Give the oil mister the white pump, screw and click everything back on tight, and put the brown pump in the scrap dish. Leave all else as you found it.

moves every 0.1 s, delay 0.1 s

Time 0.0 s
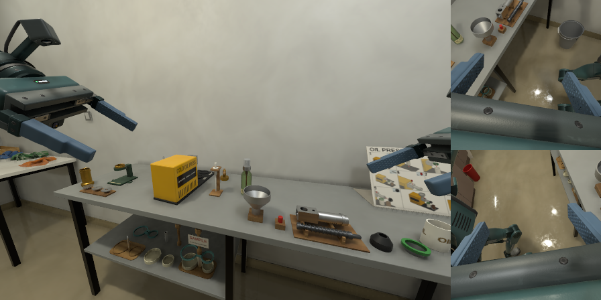C513 R569522307415550518528512595110e633547245 L452508314579559519503528404110e381540275 E497513

hold
R500498500 L500498500
R500492500e500492500 L500492500e500492500
R500485500e500484499 L500485500e499485500
R500479500e500478499 L500479499e500479500
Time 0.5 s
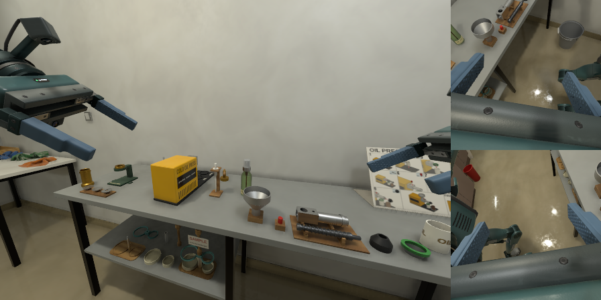C513 R569522307415550518528512595110e633547245 L453508314579558519503528404110e381540275 E497513

R500475500e500477503 L500475500e501475501
R500471500e499477505 L500472500e502473502
R500474500e499477503 L500474500e501475501
R500478500e500477499 L500477500e500477500
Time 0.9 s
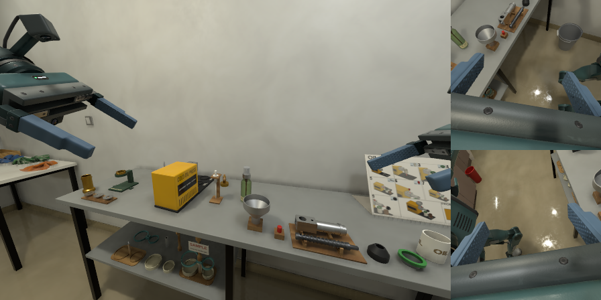C513 R569521307415550518528512595110e633547247 L452507314579559519502528404110e382539276 E497513

R500478500e500477499 L500478500e500478500
R500478500e500477499 L500478500e500478500
R500478500e500478499 L500478500e500478500
R500479500e500478499 L500479500e499479499
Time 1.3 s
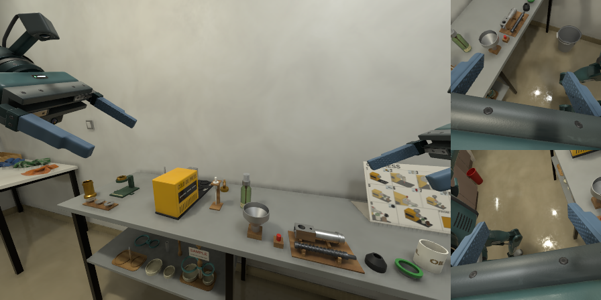C513 R569521307415550518527512595110e633547246 L452507314579559519503528404110e382539276 E497513

R500483500e501479496 L500484500e498482498
R500491500e501485494 L500491500e497488498
hold
R500500500
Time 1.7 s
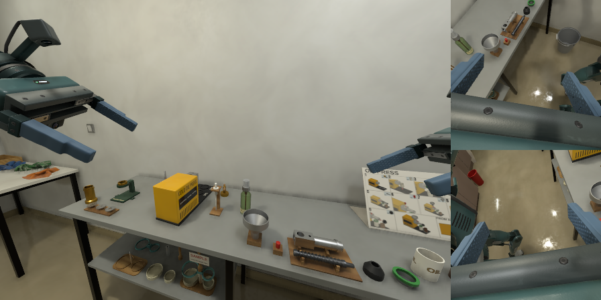C513 R569523307415550518528512595110e633547245 L452509314579559519503528404110e381540275 E497513

hold
hold
L500499500
B502501498
B508504493
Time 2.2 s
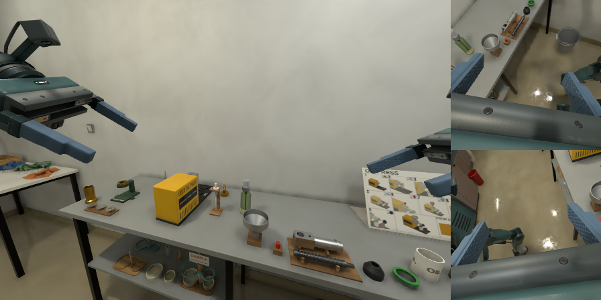C513 R569523307415550518528512595110e633547245 L452509314579558519503528404110e381540276 E497513

B518508486
B529512477
B538515470
B546518463
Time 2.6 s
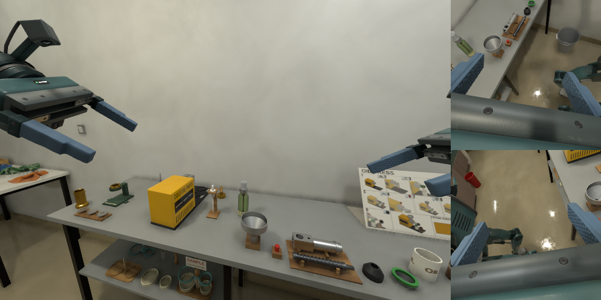C512 R569522307415550518528512595110e632547246 L452509314579559519503528404110e381540279 E497513

B553520458
B558522454
B561524452
B562524450
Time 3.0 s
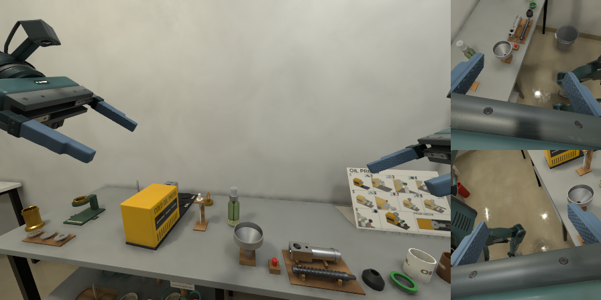C513 R569523307415550518528512595110e632547246 L452509314579559519503528404110e380540281 E497513

B562524450
B560523452
B556521456
B550519460
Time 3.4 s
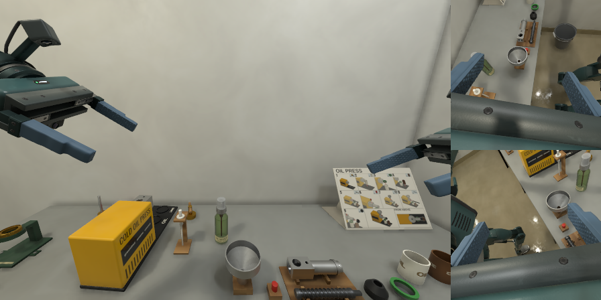C513 R569523307415550518528512595110e632547246 L452509314579559519502528404110e381540280 E497513

B543517465
B535514472
B525511479
B515507487
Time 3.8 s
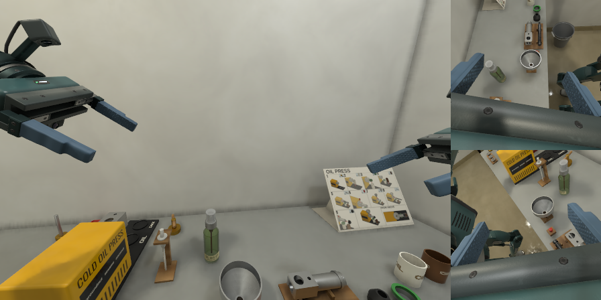C513 R569523307415550518528512595110e633547245 L452509314579559519502528404110e381540277 E497513

hold
hold
B500500500
E502510
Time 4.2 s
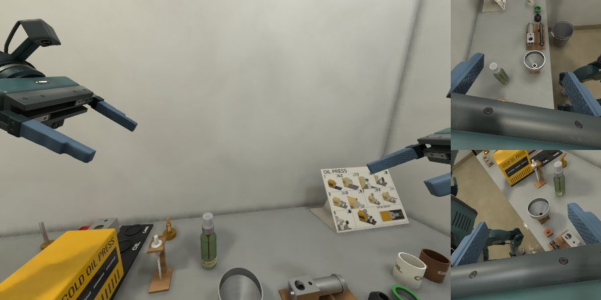C513 R569523307415550518528512595110e633547245 L452509314579559519502528404110e381540276 E497513

E507536
E514568
E519593
E520600
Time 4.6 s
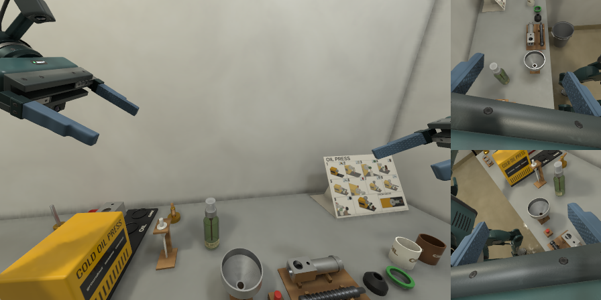C522 R572518305416550521531512594110e634543241 L455504316579559516499528404110e383536280 E499522

E517585
E510553
hold
hold
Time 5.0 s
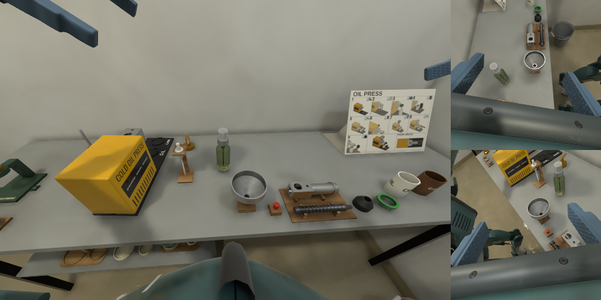C542 R577511302417550527537512592110e634535235 L461497321580559511493528404110e386528290 E503542

hold
hold
hold
hold
R495510508501499501478 L505507504499495501460
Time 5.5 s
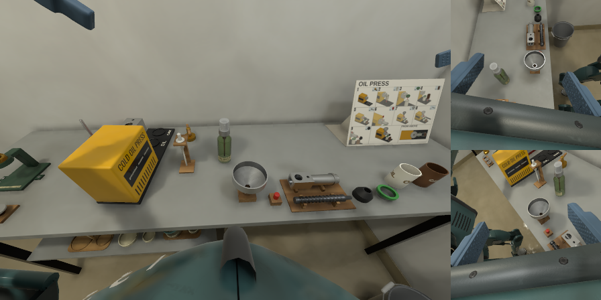C543 R577510302417550527537512592110e634535235 L462496322580559511493528404110e387528290 E503543

R490520517501499502500 L509515509498490501460
R487529525502498503500 L512520513497486501460
R484534530503498503500 L513522513497485502465
R483536532503498503500 L515524514497483502500
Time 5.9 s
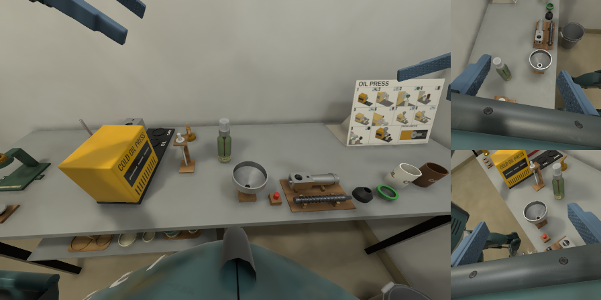C543 R571522312415546526534511593103e634537236 L466504326576561523510524403083e385529289 E503543

R483536532502498504500 L516526516496481501500
R483536532502498504500 L516527516496480501500
R483536532503498503500 L516528516496480501500
R483536531503498503500 L517527516496481501500
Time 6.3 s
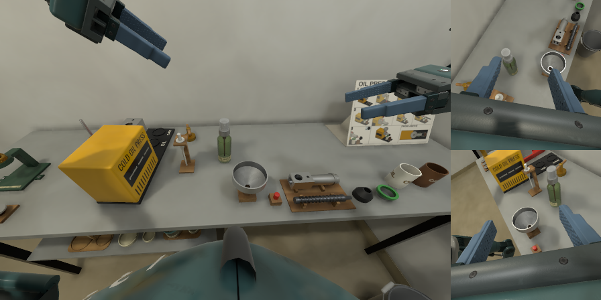C543 R564537327412540524530509595088e633541245 L473516333565564540537519409066e386530290 E503543

R483536531503498504500 L516527516495481501500
R483536532503498504500 L516527515495480500500
R483536532502498503500 L516528515496480500500
R483536531502498503500e487516528 L516528515496480500500
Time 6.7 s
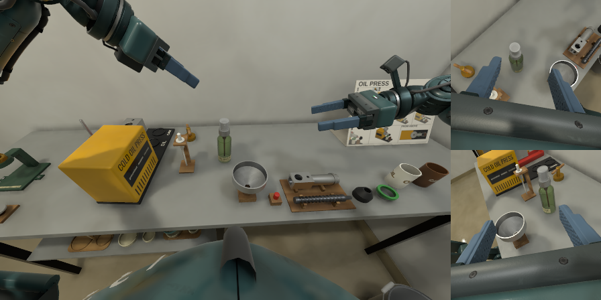C543 R556553340409535522526507596088e629549258 L481528340552568552562513422066e391530295 E503543

R482536531503498504500e485517527 L515527514496480500500
R481536530503499504500e482522527 L515527514496480499500
R478537528502499504500 L516527514496480499500
R475536525503498504500 L516528514496480499500
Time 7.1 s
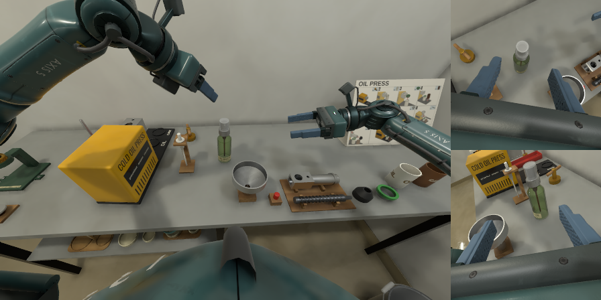C543 R548569353406528521523505597088e621558270 L487540346535571561582508443066e400530302 E503543

R472536522503498503500 L515527514496480498500
R469536519502499503500 L515527513496480498500
R466535516502499504500 L515527512496481498500
R465534513503498504500 L514525511497482498500
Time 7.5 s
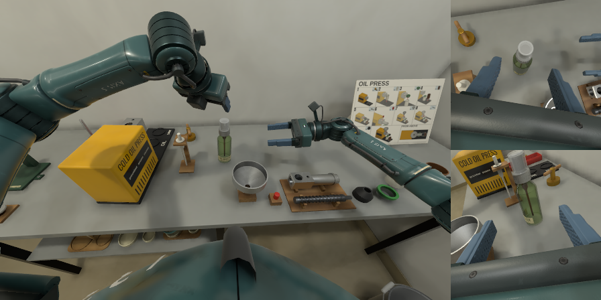C543 R534584362404522519520502598088e609569279 L494552352518574564595503469066e413532309 E503543

R465532510503498503500 L512522510497484498500
R470525507502499502500 L510518509498487499500
R478518505501500502500 L508514507498490499500
R488510503 L505508503499494499500
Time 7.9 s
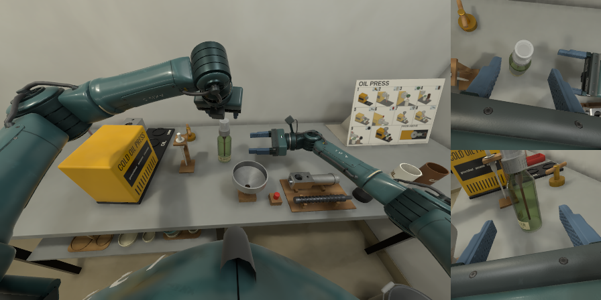C543 R521596365403518517517500598088e598576284 L498560356507576564599500489066e423535312 E503543

R496503501500500500500
hold
hold
hold
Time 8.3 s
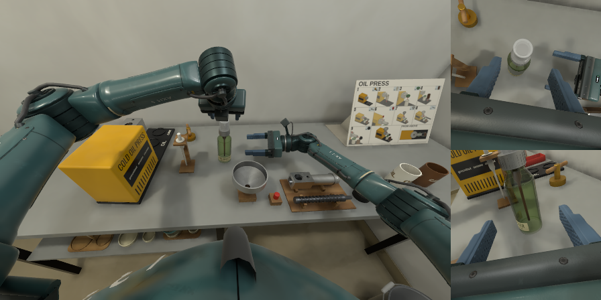C543 R520596366403518517517500598088e597577285 L499561356506577564600500491066e423535312 E503543

hold
R489506501 L499507506500500500492
R477512502 L498514511
R470515502 L497518513
R470513503 L498518513
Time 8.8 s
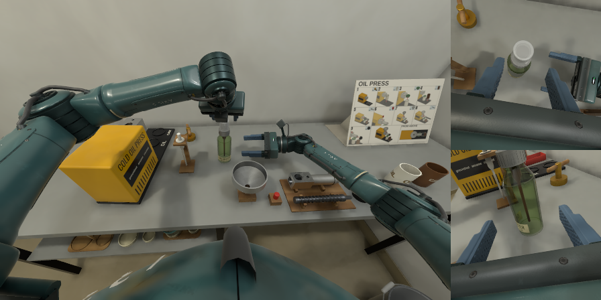C543 R514600366403518517517500598088e592579287 L498564359506577564600500491058e423538312 E503543

R471510503 L499516513
R473508504 L500516512
R473506505 L501515512
R473505505 L501514511e504502501
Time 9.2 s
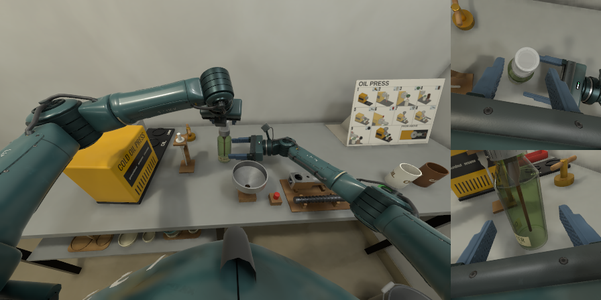C543 R502604368403518517517500598088e583581290 L498572365506577564600500491058e423541312 E503543

R475504504 L501513511
R479504504 L501511509
R488502503 L500507506
R496501501
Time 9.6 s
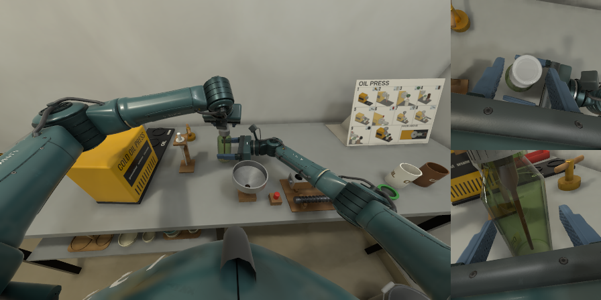C543 R492605369403518517517500599088e576581293 L498576369506577564600500491058e424542313 E503543

R500500500 L500500500
hold
R500500500500500500460 L500500500500500500460
R500500500500500500460 L500500500500500500460
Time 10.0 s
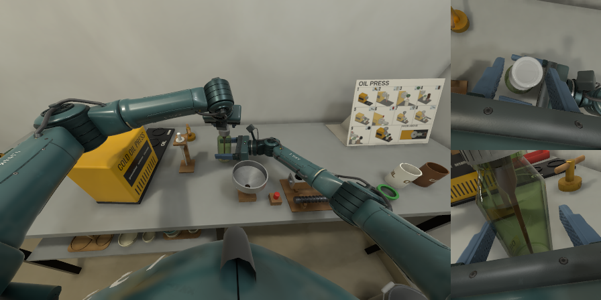C543 R491605369403518517517500598087e576581293 L498577369506577564600500491054e424542313 E503543

R500500500500500500460 L500500500500500500460
R500500500500500500460 L500500500500500500460
R500500500500500500460 L500500500500500500464
R500500500500500500460
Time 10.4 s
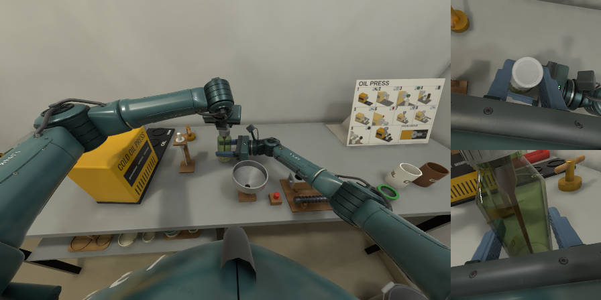C543 R491605369403518517517500599057e576581293 L498577370506576564600500491035e424542313 E503543

R501500500500500500490
R501500500500500500490
R501500500500500500490
R500503500
R500506500 L500498500
R501508500 L500490500
R501509500 L500481500
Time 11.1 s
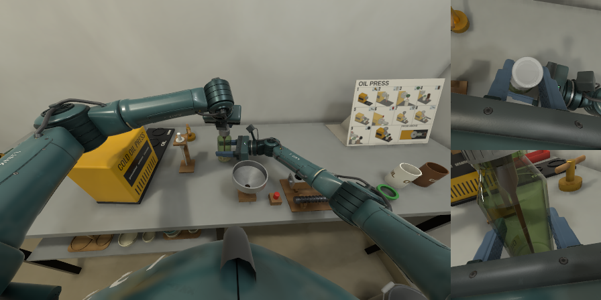C543 R491606370403518517517500599057e575581293 L498577370506576564600500491035e424542313 E503543

R501510500 L500476499
L499477499
L496482493500498500500
L491490485500496501500
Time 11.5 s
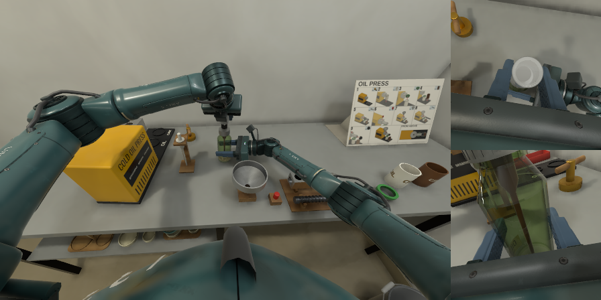C543 R491606370403517517517500599057e575581293 L498566369506576564600500491035e424537313 E503543

L485502473500494500500
L481513464500492500500
L477520460500490500500
L474523461499490500500
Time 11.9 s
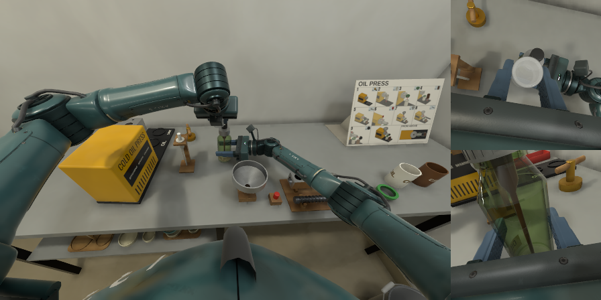C543 R491606370403517517517500599057e575581293 L491568355499576565600500501035e418539311 E503543

L471526464499490500500e480510492
L469529467499489501500e479503492
L466532473500489501500e480501491
Re502503500 L464534478500489500500e477500489
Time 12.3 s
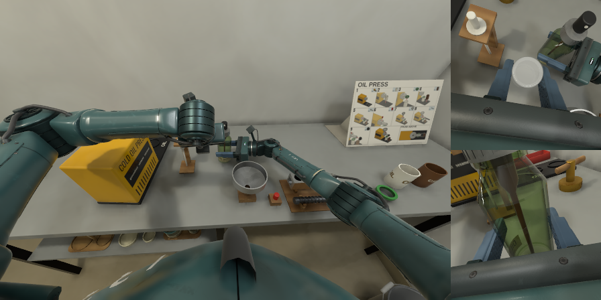C543 R491606370403517517517500599057e575582293 L479580340489576564599500516035e409542308 E503543

L462535484499490500500e475504486
L462535488499490500500e474511484
L462538490499490500500e475517482
L462537491500491500500e476516480
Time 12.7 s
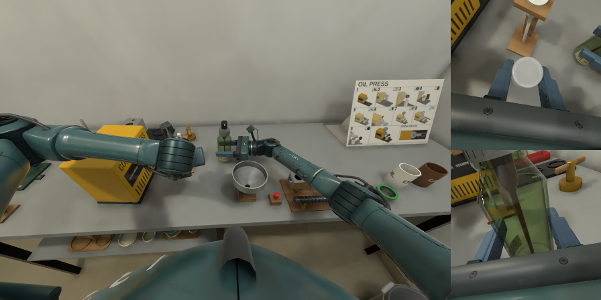C543 R491606370403517517517500599057e575581293 L462595333480576561595500531035e398546301 E503543

L466536492500492500500
L472534493499493500500
L482530496
L492526499500498500500
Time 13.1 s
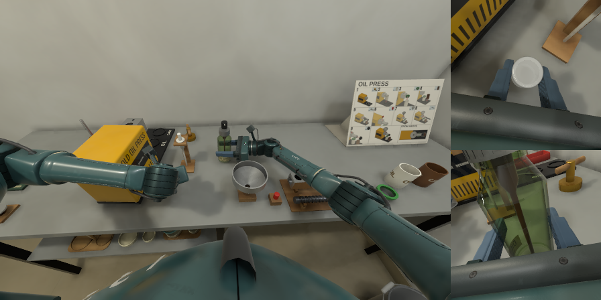C543 R491606370403517517517500599057e575581293 L449609329473577558591500542035e390552294 E503543

L498522501
L500518501
L500511501
hold
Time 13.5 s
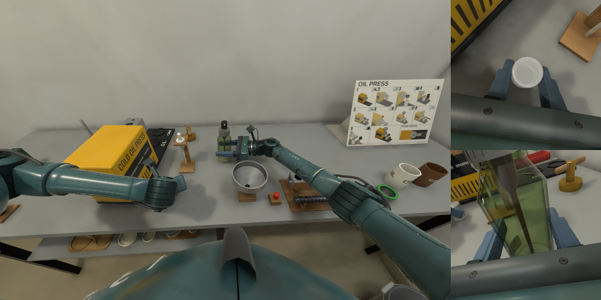C543 R491606370403517517517500599057e575581293 L448618329472576558590500543035e391556293 E503543

hold
L500502501499500500519
hold
L500501501500500500500
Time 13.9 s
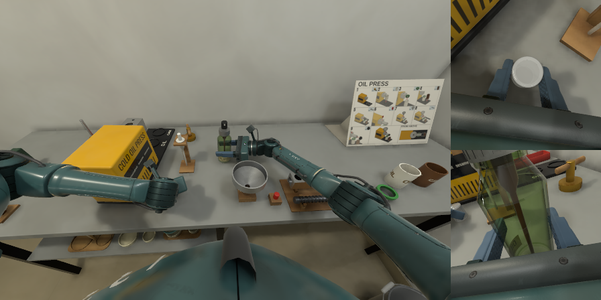C543 R491606370403517517517500599057e575581293 L448618329472577558590500543045e391556293 E503543

hold
hold
hold
L501494499
L502483496e501490503
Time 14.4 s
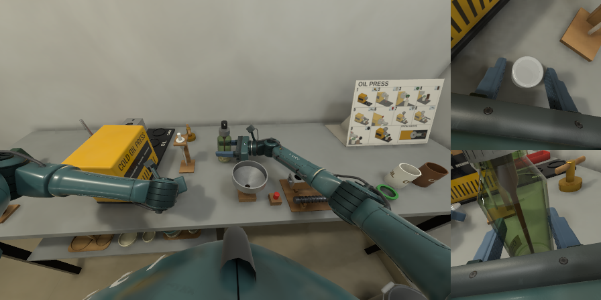C543 R491606370403517517517500599057e575581293 L448618329472576558590500543054e391556293 E503543

L506471497500501500500
L512464501499503500500
L519462508499506500500
L526461517499509500500
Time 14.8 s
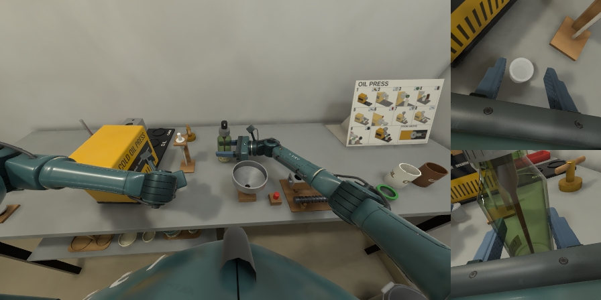C543 R491606370403517517517500599057e575581294 L451605328474577559592500540054e392549296 E503543

L531461522499511500500
L532462524499511500500e516478515
L533464525499511500500e519477515
L535466526499512500500
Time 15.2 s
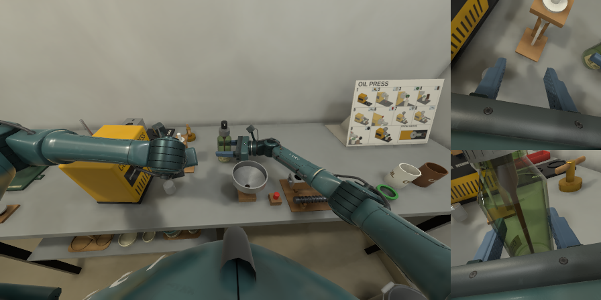C543 R491606370403517517517500599057e575581293 L464588337484577561597500525054e400540303 E503543

L537469527499512500500
L537471528499512500500
L539474529500512499500
L541477530500511499500
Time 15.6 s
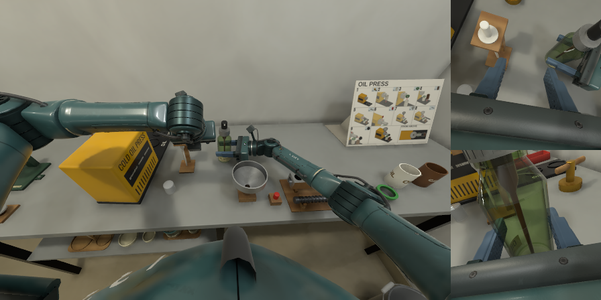C543 R491606370403517517517500599057e575581293 L480574348495578562600501507054e410534308 E503543

L538484530499510500500
L533493530499509500500
L523504528500507500500
L512514523
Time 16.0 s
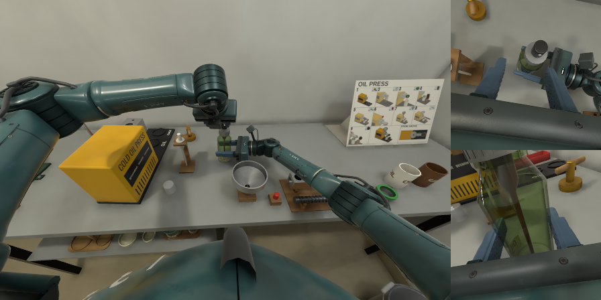C543 R491606370403517517517500599057e575581293 L496568361504579561600501493054e422532312 E503543

L504520519
L502520516
L501515512500500499500
hold
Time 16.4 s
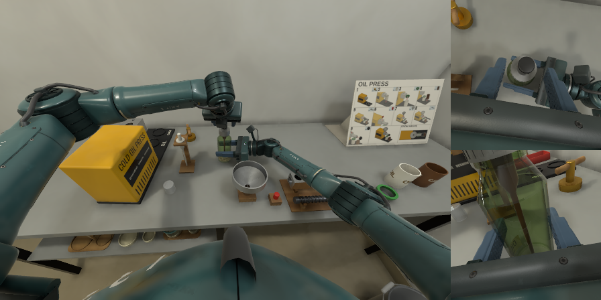C543 R491606370403517517517500599057e575581293 L498575368505579562600501492054e424536313 E503543

hold
hold
hold
L499501502
hold
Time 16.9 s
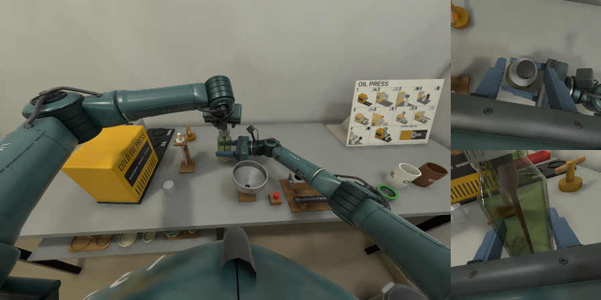C543 R491606370403516517517500599057e575581293 L498576369505579562600500491054e424537313 E503543

L500502502
L500502502
hold
hold
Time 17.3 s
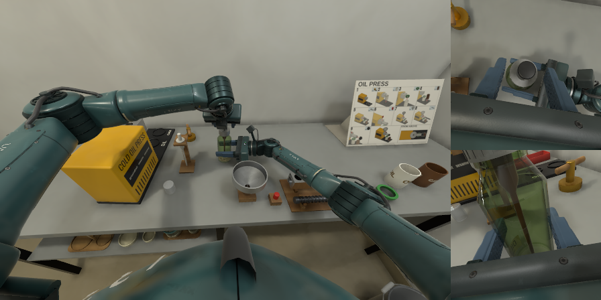C543 R491606370403516517517500599057e575581293 L498576369505579562600500491054e424537313 E503543

L500501501500500500460
L500501501500500500460
L500501501500500500460
L500501501500500500460
L500501501500500500465
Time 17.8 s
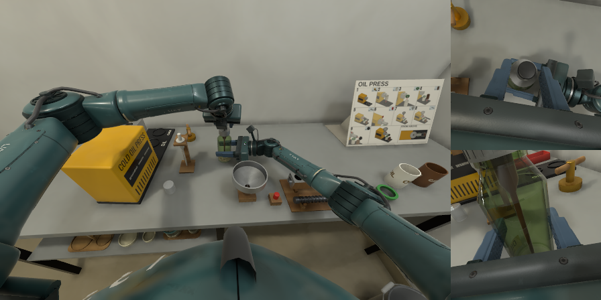C543 R491606370403516517517500599057e575581293 L498576369505578562600500491030e424537313 E503543

hold
hold
hold
L500499501
L500491501e501492500
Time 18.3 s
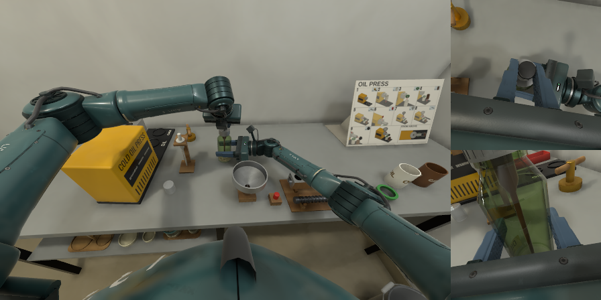C543 R491606370403516517517500599057e575581293 L498576369505578562600500491021e424537313 E503543

L499482500e499486499
R501510500 L496474496500502500500e492486497
L491485488499505501500
L484500479500509500500
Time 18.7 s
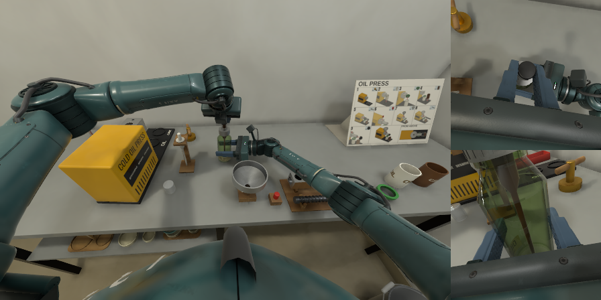C543 R491606370403516517517500599057e575581294 L497569367506579561599500489021e421532312 E503543

L478513470500513500500
L477522463499516500500
L480527460499517500500
L486531458499517500500
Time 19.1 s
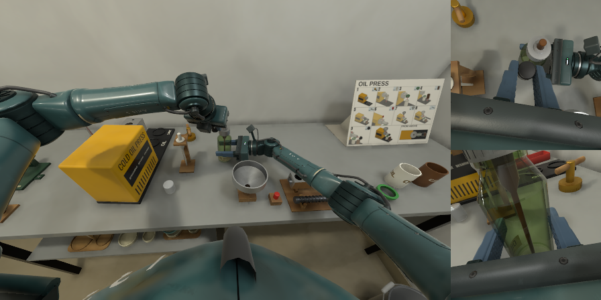C543 R491606370403516517517500599057e575581294 L488574353519578559595500469021e403537304 E503543

L493535458499518500500e471516480
L501537460500518500500e479515484
L507539461500517500500
L512540463499517500500
